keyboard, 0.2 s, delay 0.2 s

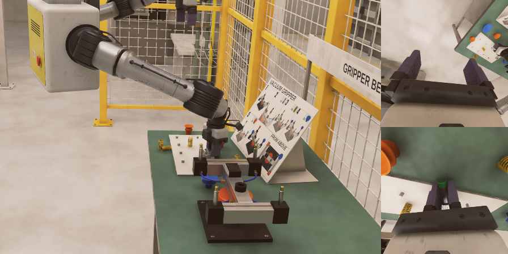R 131 728 1746, 0 100 0, 55 0 -84, 17. L -2 312 2215, 0 100 0, 45 0 -89, 94. Camera 740, 2 34 94, 100 -6 0

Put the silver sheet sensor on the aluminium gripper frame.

R> a10 r20 s5 i1 x17
